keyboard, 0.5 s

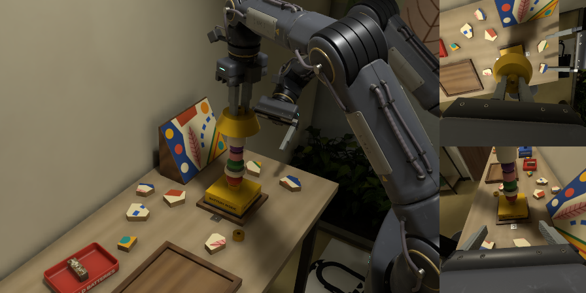R 142 652 1064, -43 56 -71, -85 1 53, 110. L 64 489 938, 0 100 0, 77 0 64, 24. Base. Camera 1566, 2 54 84, 100 -4 0

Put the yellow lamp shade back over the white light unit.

L> f7 w1 q1 x23
